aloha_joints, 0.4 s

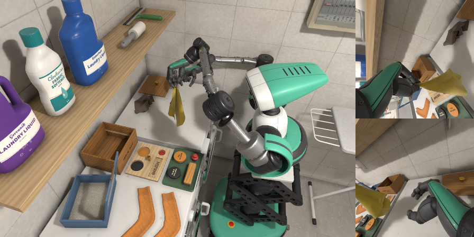R joints 127 90 -114 106 141 -40 15, 522 -268 194, 0 88 -48, 100 0 0, 38, tips 15 20 124, 23 73 126, 6 73 126, -10 40 66, -21 39 60. L joints 140 -6 -95 61 82 -107 47, 525 -43 346, 0 49 -87, -100 -1 0, 0, tips 14 -40 125, 23 -49 125, 5 -49 126, -10 -43 56, -22 -42 51. Torso joints 195. Base. Camera 243 861 1043, 20 -69 -70, -96 -28 0
[2.452, -0.099, -1.656, 1.066, 1.429, -1.864, 0.828, 0.00, 0.014, -0.040, 0.125, 0.023, -0.049, 0.125, 0.005, -0.049, 0.126, -0.010, -0.043, 0.056, -0.022, -0.042, 0.051, 2.225, 1.563, -1.998, 1.858, 2.468, -0.700, 0.269, 0.39, 0.015, 0.020, 0.124, 0.023, 0.073, 0.126, 0.006, 0.073, 0.126, -0.010, 0.040, 0.066, -0.021, 0.039, 0.060, 0.195, 0.000, 0.000, 0.000]

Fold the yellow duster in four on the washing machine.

[2.452, -0.099, -1.656, 1.066, 1.429, -1.864, 0.828, 0.00, 0.017, -0.057, 0.119, 0.021, -0.041, 0.122, 0.005, -0.041, 0.122, -0.011, -0.043, 0.056, -0.022, -0.042, 0.051, 2.225, 1.563, -1.998, 1.858, 2.468, -0.700, 0.269, 0.40, 0.015, 0.020, 0.124, 0.023, 0.073, 0.126, 0.006, 0.073, 0.126, -0.010, 0.040, 0.066, -0.021, 0.039, 0.060, 0.195, 0.000, 0.000, 0.000]
